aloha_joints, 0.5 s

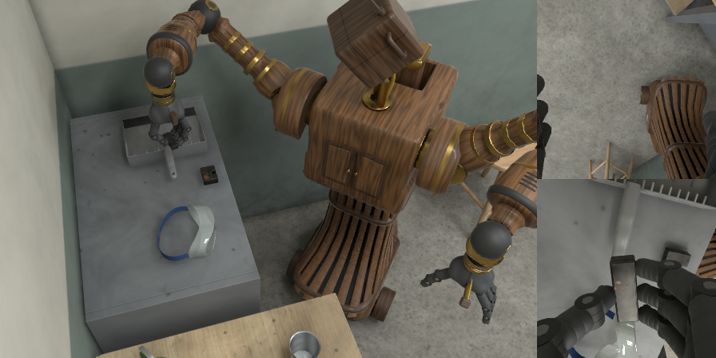R joints 19 118 112 -58 98 47, 372 -468 178, 0 -1 -100, -88 47 -1, 15, tips 0 -17 145, 23 15 147, 0 15 147, -23 15 146. L joints -3 147 114 -36 67 -76, 434 371 138, 0 0 -100, 0 -100 0, 126, tips 0 76 145, 23 -74 147, 0 -74 147, -23 -74 147. Torso joints 569. Camera 1162 261 1259, -56 -30 -77, -48 88 1
[-0.045, 2.563, 1.996, -0.631, 1.173, -1.326, 1.00, 0.000, 0.076, 0.145, 0.023, -0.074, 0.147, 0.000, -0.074, 0.147, -0.023, -0.074, 0.147, 0.326, 2.058, 1.956, -1.017, 1.703, 0.825, 0.12, 0.000, -0.017, 0.145, 0.023, 0.015, 0.147, 0.000, 0.015, 0.147, -0.023, 0.015, 0.146, 0.569]

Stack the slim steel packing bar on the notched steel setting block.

[-0.046, 2.564, 1.995, -0.631, 1.173, -1.327, 1.00, 0.000, 0.076, 0.145, 0.023, -0.074, 0.147, 0.000, -0.074, 0.147, -0.023, -0.074, 0.147, 0.434, 2.157, 2.197, -0.859, 1.618, 0.995, 0.00, 0.000, -0.001, 0.138, 0.023, 0.007, 0.143, 0.000, 0.007, 0.144, -0.023, 0.008, 0.144, 0.569]
